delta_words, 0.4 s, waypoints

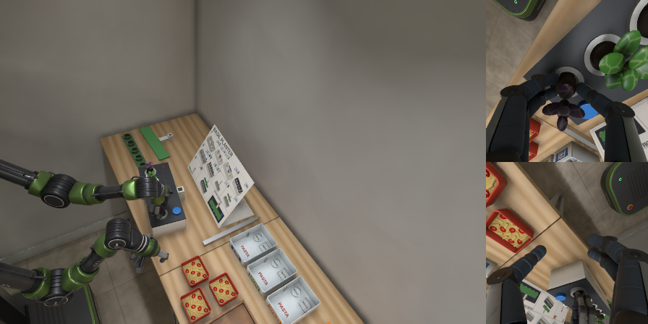R -226 1070 517, 0 99 14, -100 0 2, 60, tips 0 -39 145, 12 38 146, -12 38 146. L -237 1103 755, -3 100 -2, 39 4 92, 24, tips 0 21 144, 12 -20 146, -12 -20 147. Base. Camera 1221, 8 71 70, 99 -11 0

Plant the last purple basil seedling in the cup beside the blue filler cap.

R right 0 L up 38 tipaway 0 open 30t500515501i500484500m500484500
